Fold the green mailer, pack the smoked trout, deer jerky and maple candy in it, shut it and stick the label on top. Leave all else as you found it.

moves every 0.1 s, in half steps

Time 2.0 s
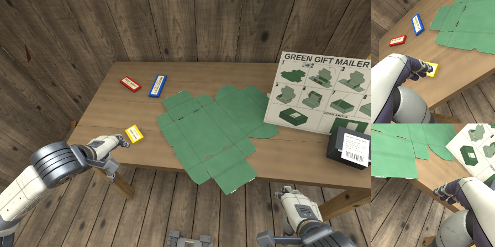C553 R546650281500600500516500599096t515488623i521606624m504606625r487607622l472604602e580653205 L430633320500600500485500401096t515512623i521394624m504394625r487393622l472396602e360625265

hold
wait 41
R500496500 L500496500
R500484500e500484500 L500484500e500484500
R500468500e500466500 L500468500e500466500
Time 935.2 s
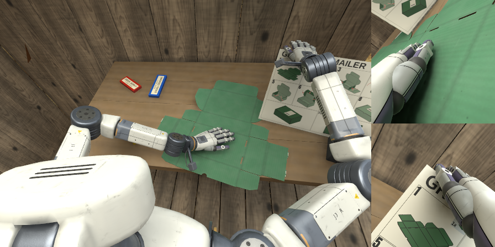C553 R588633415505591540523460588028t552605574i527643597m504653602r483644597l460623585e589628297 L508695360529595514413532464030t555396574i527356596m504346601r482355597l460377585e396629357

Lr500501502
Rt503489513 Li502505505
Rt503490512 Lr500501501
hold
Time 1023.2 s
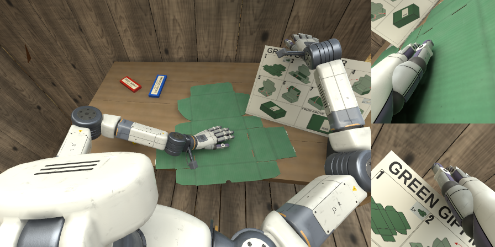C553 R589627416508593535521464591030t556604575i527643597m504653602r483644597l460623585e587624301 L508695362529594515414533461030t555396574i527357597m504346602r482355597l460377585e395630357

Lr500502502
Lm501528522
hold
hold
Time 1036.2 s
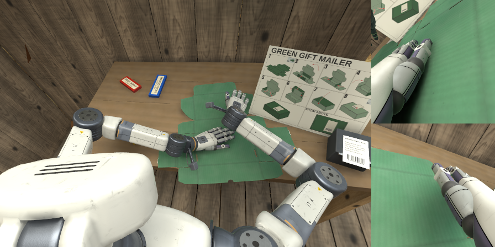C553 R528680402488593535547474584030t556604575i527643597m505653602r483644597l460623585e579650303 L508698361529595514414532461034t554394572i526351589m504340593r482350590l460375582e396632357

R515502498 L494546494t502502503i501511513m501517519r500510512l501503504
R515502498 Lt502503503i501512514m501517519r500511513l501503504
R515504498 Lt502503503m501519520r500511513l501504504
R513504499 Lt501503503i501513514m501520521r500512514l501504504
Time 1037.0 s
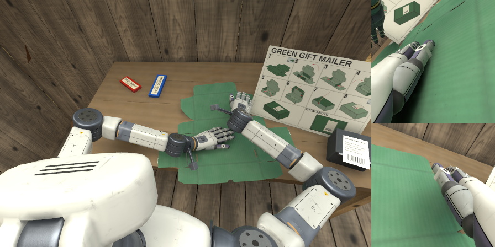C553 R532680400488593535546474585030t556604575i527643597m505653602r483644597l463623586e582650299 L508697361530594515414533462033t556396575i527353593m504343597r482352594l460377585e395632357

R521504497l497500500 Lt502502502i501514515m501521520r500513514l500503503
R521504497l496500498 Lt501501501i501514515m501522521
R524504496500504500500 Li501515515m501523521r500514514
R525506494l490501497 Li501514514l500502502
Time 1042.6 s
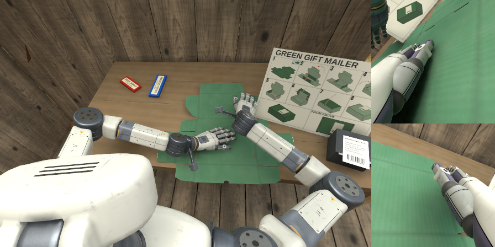C553 R536680397489593535545473585030t556604575i527643597m505653602r483644597l460622585e585649295 L510696360531594515413534465030t556396574i527356597m505346601r482356598l460377585e396632357

Rl494503496 Li499521517
hold
Li499520517
hold
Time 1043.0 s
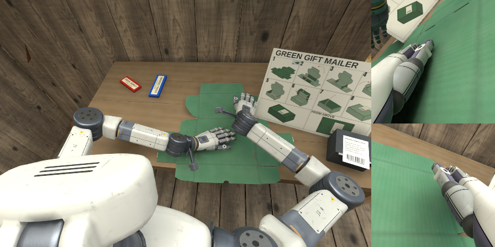C553 R536680397489593535545473585030t556604575i527643597m505653602r483644597l460623585e585649295 L510696360531594515413534464030t556396574i527357597m505346601r482356598l460377585e396632357

hold
Rl495502496
Li499520517r500514512
hold
Rl494502497
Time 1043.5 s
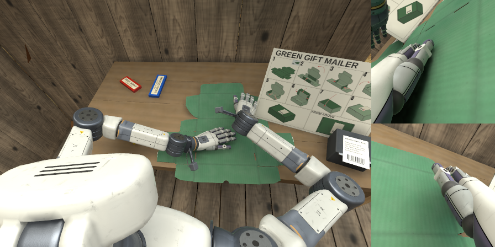C553 R536680397489593535545473585030t556604575i527643597m505653602r483644597l461624584e585649295 L510696360531594515413534464030t556396574i527356597m505346601r482356598l460377585e396632357

hold
Lr501514513
Rl494500498 Li499520516
Rl494499499
Rl493501498 Lr500513512
hold
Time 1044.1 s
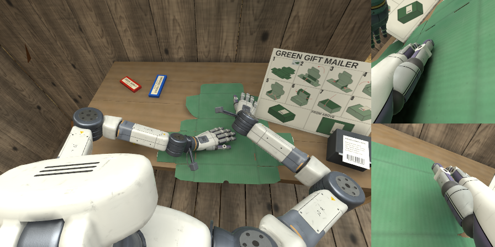C553 R536680397489593535545473585030t556604575i527643597m505653602r483644597l461623585e585649295 L510696360531594515413534464030t556396574i527357597m505346601r482356598l460377585e396632357

Li499520517
Rl493501497 Lr501513512
Rl493502496
Rl493501496 Lm495530523
Rl493501497
hold
Rl493501498 Lr501512512
hold
Rl493501497
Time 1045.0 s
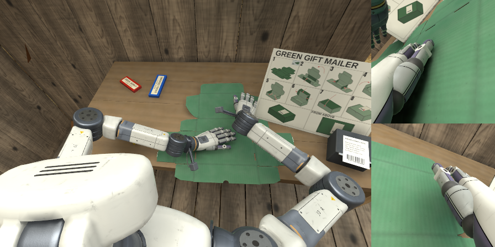C553 R537680397489593535545473585030t556604575i527643597m505653602r483644597l460624584e585649295 L509696360531594515413534464030t556396574i527357597m505346601r482355598l460377585e396632357

hold
Rl493499499
Li499520518
hold
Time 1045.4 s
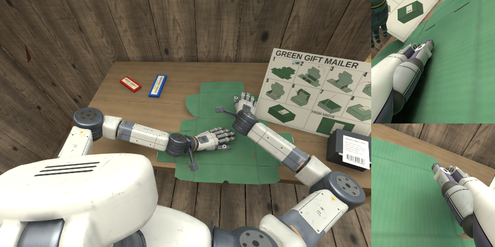C553 R537680397489593535545473585030t556604575i527643597m505653602r483644597l460623586e585648295 L509696360531594515413534464030t556396574i527356597m505346601r482355598l460377585e396632357

Rl494501497 Lr501512511
Li499520517
hold
Rl499502496
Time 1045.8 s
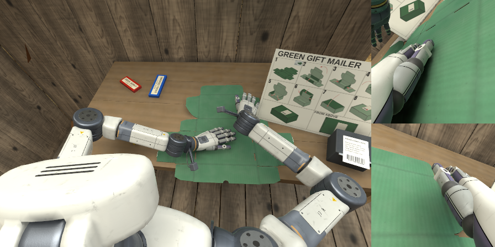C553 R538680397489593535547473584030t556604575i527643597m505653602r483644597l455622586e585648295 L509696360531594515413534464030t556396574i527357597m505346601r482356598l460377585e396632357

Rl500502496
R503504502l504502498
R506504499l505502498
R507506497l504502498 Li499519516
R508506498500498500500 Lr501511511
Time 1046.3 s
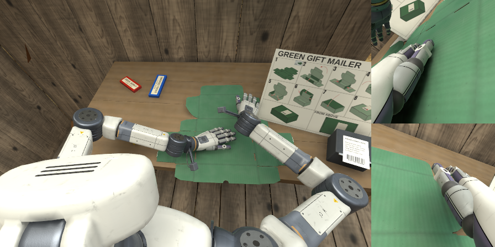C553 R539680396488593535547474584030t556604575i527643597m505653602r483644597l460622587e586648294 L509696360531594515413534464030t556396574i527357597m505346601r482356598l460377585e396632357

R508506498l500500499 Li499520516
R509504496l499501498
R508504495l498502497 Lr501511511
R509506496499498502500 Lr501511510
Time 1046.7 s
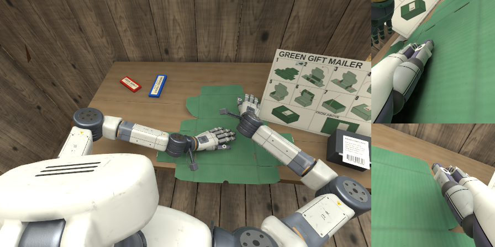C553 R540680394488593536546473585030t556604575i527643597m505653602r483644597l462621588e587648291 L509696360531594515413534464030t556396574i527357597m505346601r482355598l460377585e396632357

R509506496l498503495
R510506495l498503495 Li499520517
R509504496l498503495
R509504496l497502495 Lm494530523
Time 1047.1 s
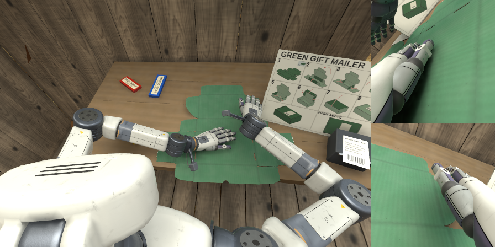C553 R542680392488593535545473585030t556604575i527643597m505653602r483644597l461622587e589647289 L509696360531594515413534464030t556396574i527357597m505346601r482355598l460377585e396632357

R507504500498500499500l497502495
Rl497502494
R502504504l498503493
Lr501510510
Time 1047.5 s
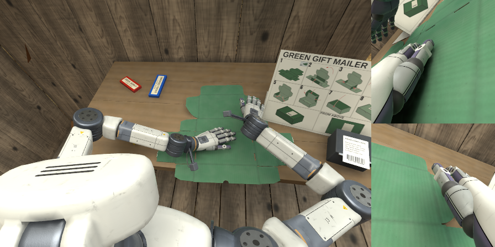C553 R543680392488593535544474586030t556604575i527643597m505653602r483644597l459623583e589646288 L509696360531594515413534464030t556396574i527357597m504346601r482355598l460377585e396632357

hold
Rl500501497
Rl500501498
R499506506l500501499
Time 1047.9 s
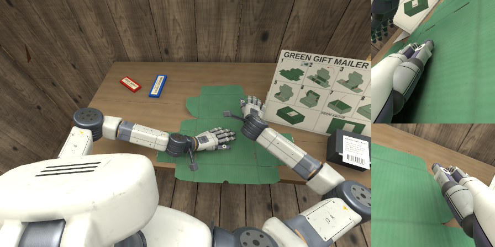C553 R543680391488593535545474586030t556604575i527643597m505653602r483644597l459625579e589646288 L509696360531594515413534464030t556396574i527357597m504346601r482355598l460377585e396632357

R497506508l501499504
Rl501498505
hold
Rl501498503 Li499520518
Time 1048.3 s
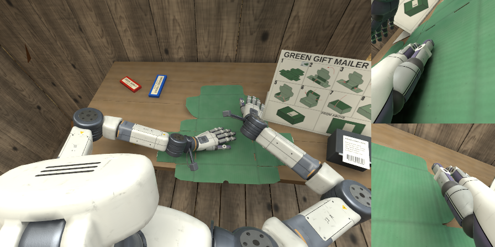C553 R542680392488593535545474586030t556604575i527643597m505653602r483644597l460624583e589647288 L509696360531594515413534464030t556396574i527357597m504346601r482355598l460377585e396632357

hold
R497502505 L483554501
R479490503 L486534500487494520500i499519517e531460507
R461476502e491496522 L488510500488494519500i499520517
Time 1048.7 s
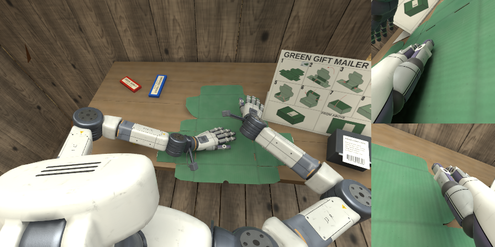C553 R541679392488593535545474586030t556604575i527643597m505653602r483644597l460623585e589647289 L509695360531594515413534464029t556396574i527357598m504347602r482357599l460377585e396631357

R452466501e489492529 L490490501490496515500i499520517
R455468500 L494476501493496512500i500515512m496526518r501506506
R472482499 L500466500495498508500i500509506m497522514r500497498
L503456499498500503500i501502501r500493494
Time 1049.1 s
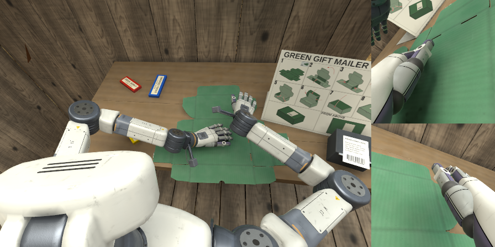C553 R533673392488593535545474586030t556604575i527643597m505653602r483644597l460623585e586646295 L508690360529595514413532463012t556396574i526373612m501365618r483365608l460377585e396623358

L506446499500500500500i501488490m499506503r500494494
L504446500501500498500i501485487m503486492r500496496
L503468499i500487487m504477485r499497496
Li500493492m504480485r499497496
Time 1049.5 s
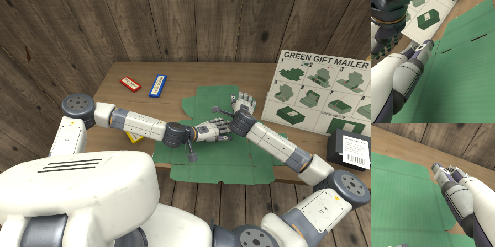C553 R532673391488593535545474586030t556604575i527643597m505653602r483644597l460623585e586646295 L509679360530594514413533463020t556396574i527360600m502361616r483356600l460377585e396616358

L502502501500500500500m502489490r500500499
Li500499499m501493492r500501500
Lm501495494r500497496
hold
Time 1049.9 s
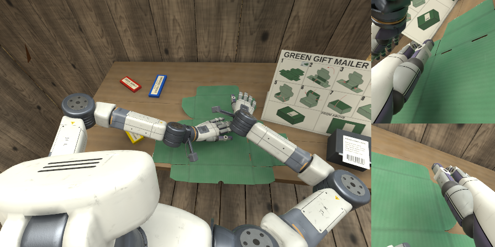C553 R532673391488593535545474586030t556604575i527643597m505653602r483644597l460623585e586646295 L510679360530594514413533463028t555396574i527357597m504348603r483360603l460377585e396616358

R500500500 Li500499500
R499498497
R499498494 L501502498
hold
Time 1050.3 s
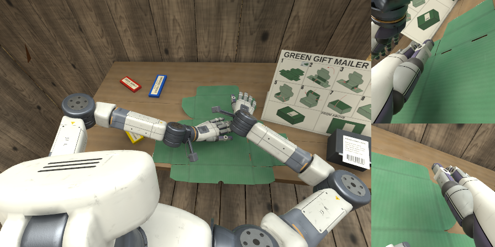C553 R532673391488593535545474586030t556604575i527643597m505653602r483644597l460623585e586646294 L510679360529594514413533463029t555396574i527356596m504347602r483358602l460377585e396616358

hold
hold
B497500500
R500500500 B488500500
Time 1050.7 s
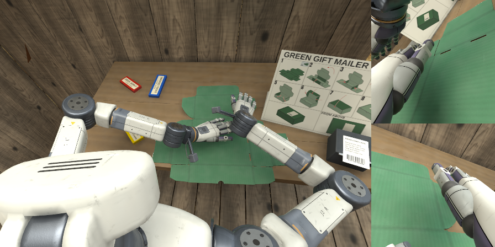C553 R532673391488593535545474586030t556604575i527643597m505653602r483644597l460623585e586646294 L510679360529594514413533463029t556396574i527356597m504347602r483358602l460377585e396616358

B475500500
R499496494502500501500 B461500499
B451500498
B444500498
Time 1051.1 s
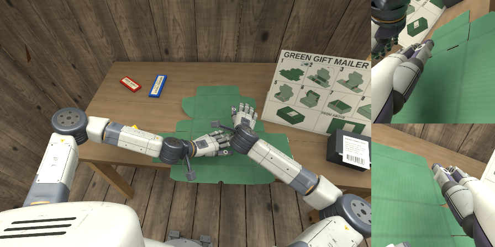C553 R530673372488593535545474585030t556604575i527643597m505653602r483644597l460623585e584646278 L507679341530594514413533464029t555396574i527356597m504347602r483358602l460377585e394616343

B441500499
R500500500 B441499499
B445499499
B453500499
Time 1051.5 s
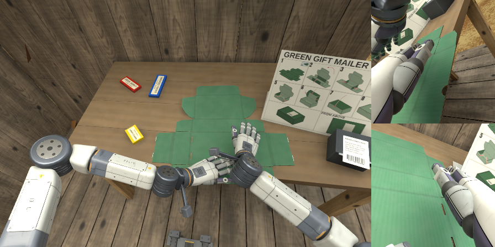C553 R527672346488593535545474585030t556604575i527643597m505653602r483644597l460623585e581646252 L504679316530594514413533464029t556396574i527356597m505347602r483358602l460377585e390616318

B463500499
B476500499
B490500499
hold
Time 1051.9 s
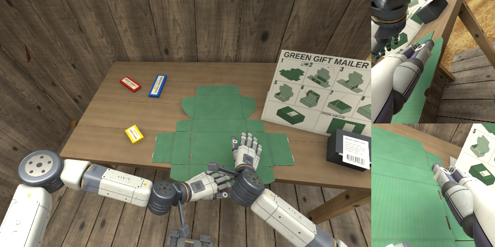C553 R525672337488593535546474585030t556604575i527643597m505653602r483644597l460623585e579646240 L503679307530594514413533464029t556396574i527356597m505347602r483358602l460377585e389616306

hold
hold
hold
hold
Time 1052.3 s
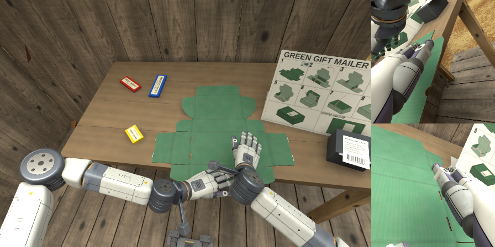C553 R525673338488593535546474585030t556604575i527643597m505653602r483644597l460623585e579646241 L503679308530594514413533464029t556396574i527356597m505347602r483358602l460377585e389616307

hold
hold
L480504513499486502500
R499502497501498498500 L460506527496470502500
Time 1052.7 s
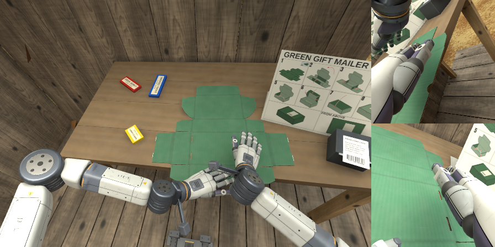C553 R526673338488593535546474585030t556604575i527643597m505653602r483644597l460623585e579646241 L500680309528595515415532459029t556396574i527356597m505347602r483358602l460377585e388617306

R491512487500486493500 L448508534496464502500
R482526477500474486500 L448510534496464502500
R479532470499470483500 L451510533496464502500e479510496
R480534468500468481500 L451510533498464503500e479508496
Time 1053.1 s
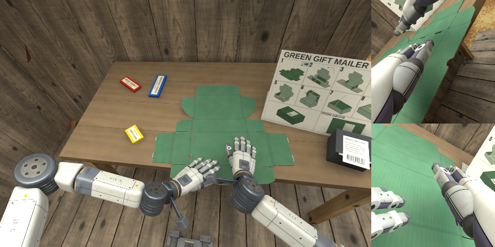C553 R522678333491594533527470592030t556604575i527643597m505653602r483644597l460623585e580646238 L489682316522596519428529437029t556396574i527356597m505347602r483358602l460377585e382620306

R480532468500468481500 L450508535498464503500e483504497
R479532470499468483500 L449508532496464502500
R479542470499468483500 L449510532496462502500
R481546474499470483500 L450508535498464503500
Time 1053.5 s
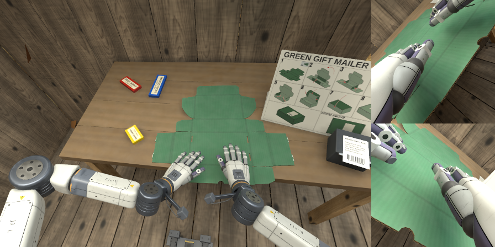C553 R518686327496595531501469595030t556604575i527643597m505653602r483644597l460623585e582646233 L478683324515596522447527419029t556396574i527356597m505347602r483358602l460377585e378622305

R487554480497480489500 L453518534498464503500
R494556491499490494500 L457526532496468502500e497510498
R498556499 L471540520498480503500
R500552500 L486550508499490502500
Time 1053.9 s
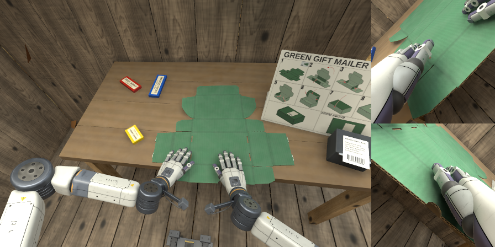C553 R517696325498595532493468594032t556604575i527645595m504656599r482646595l460623585e582649231 L470690329509597522463524410029t556396574i527356597m505347602r483358602l460377585e376625304

R501536498m500499502r500501500 L497556501
R499526497494502501500i500497504m500496505r500500501 L499550502
R491522487m500495507r500498503l499501500 L492538495499502502500m500501502
R482520477490504501500i501495506m500495506r500496505e497504505 L479528485493504503500i500500499m500501502e482504496
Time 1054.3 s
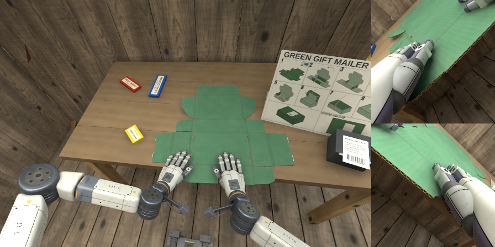C553 R516697324498594534494466594034t555604574i526647591m503659595r481649592l460625583e581651230 L469695328510596526463528411033t556396574i527353593m505342597r483353595l460377585e376631303

R466520460490506501500i501494507m501495507l500498502e494510506 L466522472491506504500i500501501r500504504e468496491
R454518445491506499500i502494508m502492509r501495507l500499501 L456518458491508504500i500503504m499504506r499504504e458496488
R448518439491506499500i502493509m502492510r501494508 L448518451491508504500m499506508r498504503e448498484
R450520440491506499500i502493509m502490511l501498503 L450518455489506503500i499505506m499508510r498505505e450498483
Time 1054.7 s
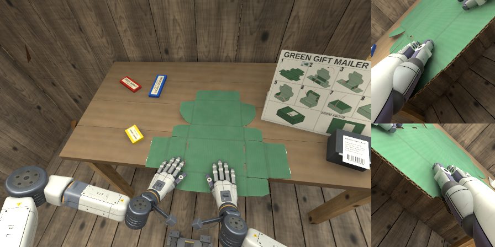C553 R508697315499594535499465594033t555604574i526647593m503658597r481648593l459624583e580655230 L462696321511596526459529413034t556396574i527353592m505342596r483352594l460377585e368631301

R458520450490504501500m502492510r502494507 L460518463489504503500i499506507m499509510r499506505e460500484
R468520461488502500500m502491511r502494507l501499501 L469512471489504503500i499507508m499509510e468496487
R482520477i502494507m503490511l500500499 L479484480m499509510r498505503e480474494
Ri502494508m503491511r501493507l500499500 L488450493i499507507r499505504
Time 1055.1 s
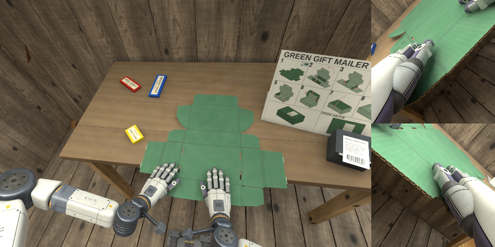C553 R502697308501593536502464593033t556604574i526646594m504657598r482647595l460623584e577659231 L456693315512596524456527414028t556396574i526358599m504347603r481357597l460377585e361629299

Rm502490511r501493508l500499501 L492426509491504504500i499505505m499508508r499502502
Ri503493508m503490511r502491509l500500501 L489420526492510502500i500499499m500500501r501498500
L473444551488520500500i501497497m501496496
Ri503493508m503489512r502490510 L458470578484530499500i501496496m501496495e434444459
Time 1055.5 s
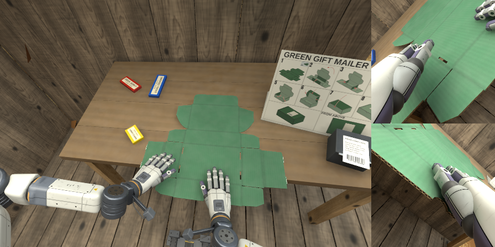C553 R502697308501593536502464593032t556604574i527645595m504656599r482646595l460623585e577659231 L453680320512598518450521416027t556396574i526359599m504349605r482355597l460377585e354618295

Ri502493508m502488512r502491509 L451484590484536499500m500497497e446440462
L454488589484536499500
Ri502493508m503487513r502491510 L460488579487530499500
Rm503487513r501492509 L466490569489524498500e497476493
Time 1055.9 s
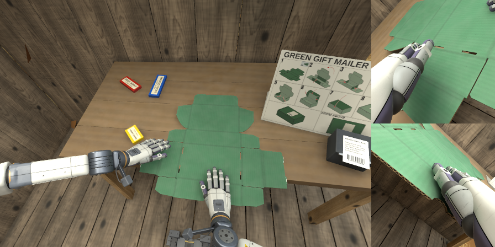C553 R502697308501593536502464593031t556604574i527645596m504655600r482646596l460623585e577659231 L443677338515599502429512430030t556396574i527357597m504346602r482355598l460377585e347605290

Ri502493507m503486513r501490510 L468490563489522498500e497510498
Ri502492508m502486514 L467492564488524500500e495550504
Ri503493507 L465492570487528499500e504572512
Ri502491508m503486513 L462494573487532499500
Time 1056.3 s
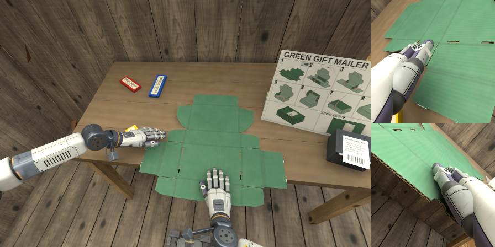C553 R502696309501593537502463593030t556604574i527644597m504654601r482644597l460623585e577659231 L436675350515599493420508441029t556396574i527357597m504346602r482355598l460377585e347613291

Rm503486513r502491510 L460492579487534499500
L463490574488532497500
Ri502491508m503486513r502491509 L480496544492518497500
Ri502490508r501492508
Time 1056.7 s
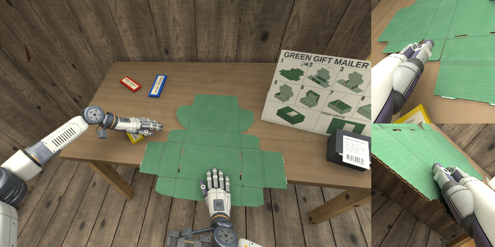C553 R502696309501593537502463593029t556604574i527642597m505653602r483644598l460623585e577659231 L429673363515597481410505458029t556396574i527357597m504346602r482355598l460377585e356621296

Ri502490509m502486513
Ri501492508
Ri501493507m502486514
Ri501492508
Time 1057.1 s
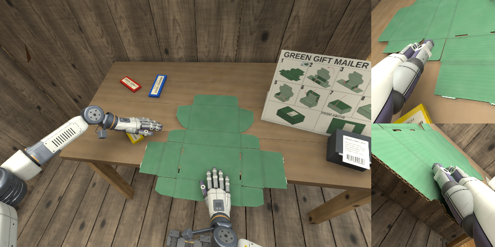C553 R502696309501593537502463593029t556604574i527642597m505654602r483644598l460623585e577659231 L429673363514597482410505458029t556396574i527357597m504346602r482355598l460377585e356621296

Rr501492507
Rm502486513 L501502506
Rr501493507
Ri501492509r501492508
